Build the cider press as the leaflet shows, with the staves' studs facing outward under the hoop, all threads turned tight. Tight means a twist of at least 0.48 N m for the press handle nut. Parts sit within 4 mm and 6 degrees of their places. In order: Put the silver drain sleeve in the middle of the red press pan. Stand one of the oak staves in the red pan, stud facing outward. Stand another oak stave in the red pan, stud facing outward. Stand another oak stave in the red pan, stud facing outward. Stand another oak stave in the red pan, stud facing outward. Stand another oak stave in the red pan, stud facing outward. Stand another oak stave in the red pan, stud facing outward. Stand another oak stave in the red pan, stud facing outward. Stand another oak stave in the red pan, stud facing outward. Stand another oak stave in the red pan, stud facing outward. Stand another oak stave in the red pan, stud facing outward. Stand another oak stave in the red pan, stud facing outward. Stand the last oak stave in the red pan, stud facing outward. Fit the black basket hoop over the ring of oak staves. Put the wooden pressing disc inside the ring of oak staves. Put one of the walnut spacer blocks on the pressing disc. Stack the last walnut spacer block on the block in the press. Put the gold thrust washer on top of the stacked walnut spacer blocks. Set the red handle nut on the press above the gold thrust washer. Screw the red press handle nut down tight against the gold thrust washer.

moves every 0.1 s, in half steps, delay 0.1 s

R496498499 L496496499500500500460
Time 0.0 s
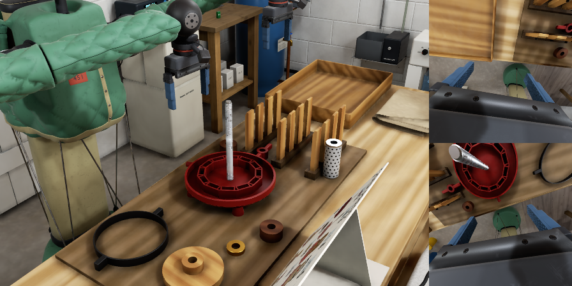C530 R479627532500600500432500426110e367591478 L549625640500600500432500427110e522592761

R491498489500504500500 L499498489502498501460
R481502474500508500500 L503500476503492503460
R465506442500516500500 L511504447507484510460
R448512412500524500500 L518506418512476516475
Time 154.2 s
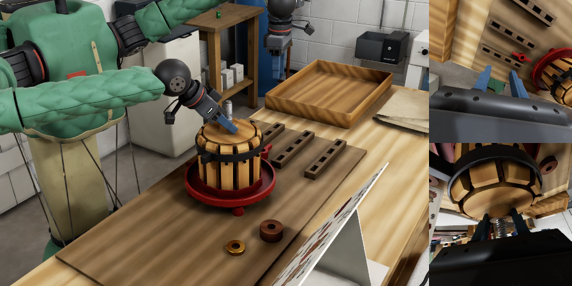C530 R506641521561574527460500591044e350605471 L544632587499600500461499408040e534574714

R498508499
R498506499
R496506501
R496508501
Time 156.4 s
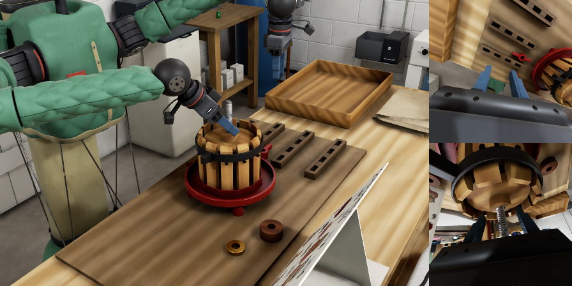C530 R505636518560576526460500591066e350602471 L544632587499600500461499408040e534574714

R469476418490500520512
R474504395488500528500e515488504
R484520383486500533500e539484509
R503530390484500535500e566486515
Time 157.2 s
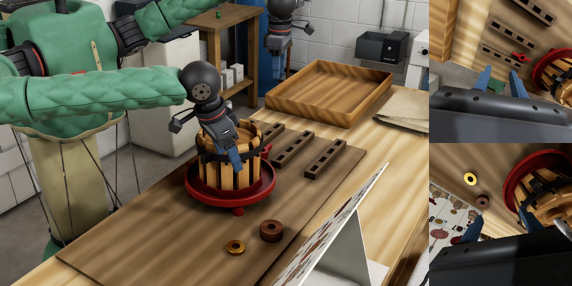C530 R506645481524596512459499591078e362596475 L544632587499600500461500408040e534574714

R569594457485502525500
R575596465485500523500
R572594473488500521500
R556588485491500516500
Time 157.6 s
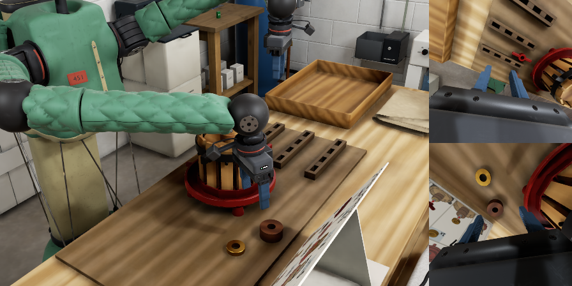C530 R523667471504600503460499591078e394604486 L544632587499600500461499408040e534574714

R531576492494500507500e576546539
R512556495e547536524
R502530499498500499500e535534516
R498514501e530532513
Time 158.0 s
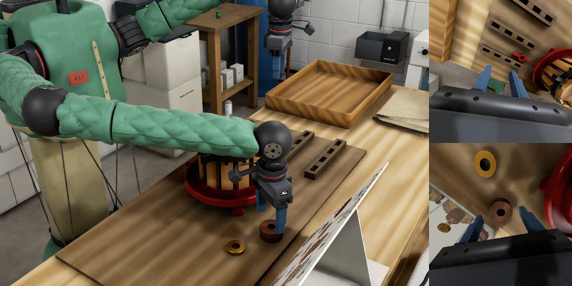C530 R527679470500600500460500591078e401608489 L544632587499600500461499408040e534574714

R499506502e527522514
hold
hold
hold
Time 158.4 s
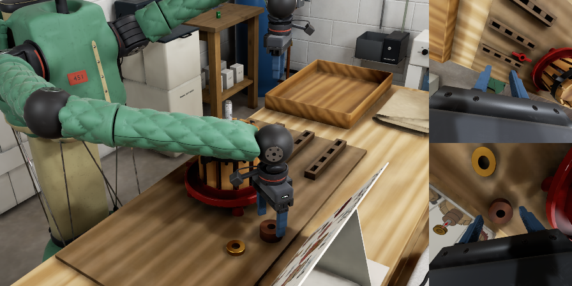C530 R528681471500600500459500591078e402610490 L544632587499600500461499408040e534574714

hold
R496502501
R499510502
R501518502
R501522502
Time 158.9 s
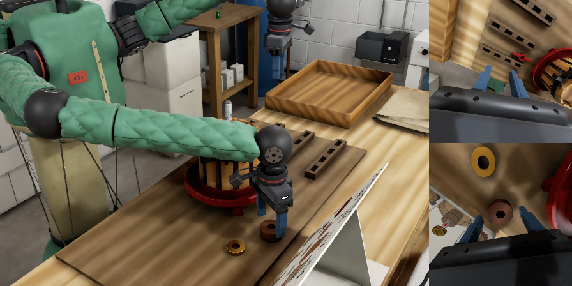C530 R528683471500600500459500591078e403611490 L544632587499600500461499408040e534573714

R500520500
R498514499500500500460
R496506501500500500460
R496500501500500500460
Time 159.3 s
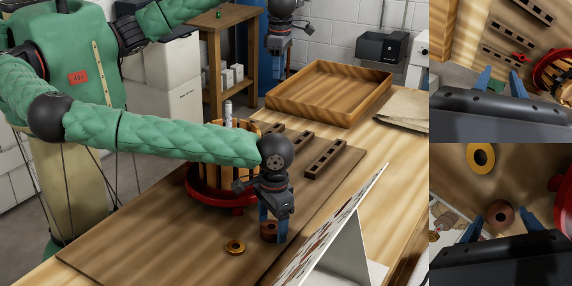C530 R529687471500600500459500591064e403613490 L544632587499600500461499408040e534573714

R496498501500500500460
R496494501500500500490
R496480501500500500490
R494458505500500500490
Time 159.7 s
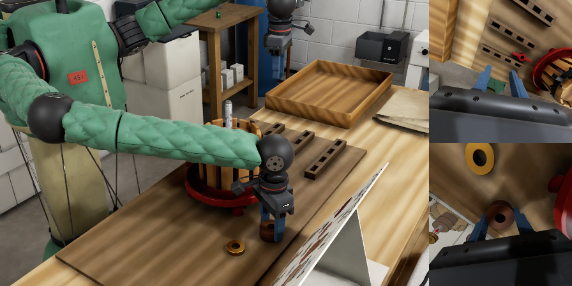C530 R528687471500600500459500591053e403612490 L544632587499600500461499408040e534574714

R489426518
R482398532
R475380545
R470380552
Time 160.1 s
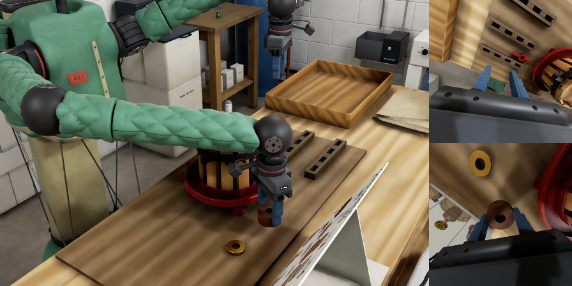C530 R527674474500600500459500591053e400605489 L544632587499600500461499408040e534573714

R470384554e491448508
R471382556e492444512
R469384558e492446512
R466388561
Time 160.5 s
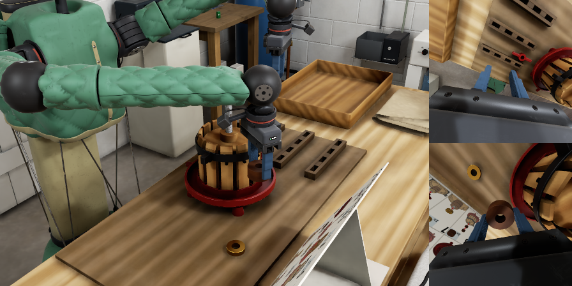C530 R521646487500600500459500591053e392588489 L544632587499600500461499408040e534574714

R464392567
R461396570500500500500
R459398576
R458408580
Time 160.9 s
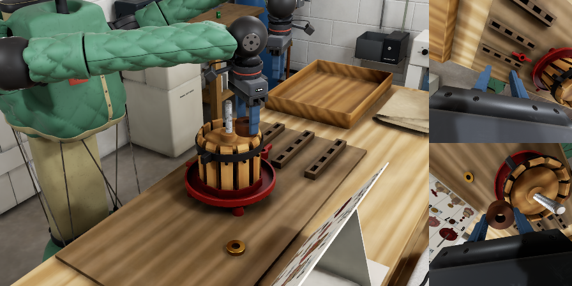C530 R513624501500600500459501591053e385576490 L544632587499600500461499408040e534574714

R459434578e494466513
R460458572e495476509
R470494552e501496502
R481520530
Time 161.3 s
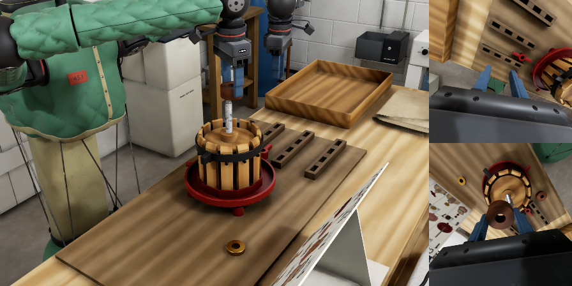C530 R506612517500600499459501591053e381569492 L544632587499600500461499408040e534574714

R490530512
R495522503
R496510501
hold
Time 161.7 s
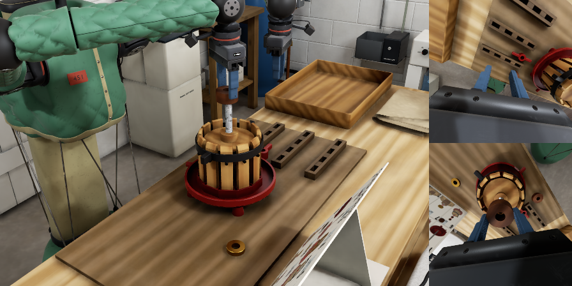C530 R505617519500600500459500591053e381571491 L544632587499600500461500408040e534574714

hold
hold
R498486499
R498476499
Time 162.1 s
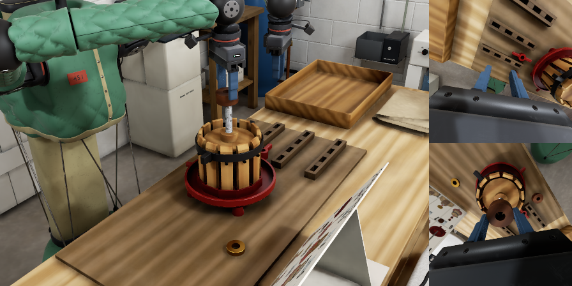C530 R504617520500600500459500591053e381571491 L544632587499600500461499408040e534574714

R498478501
R498488501
R499496502499500502500
R500498500
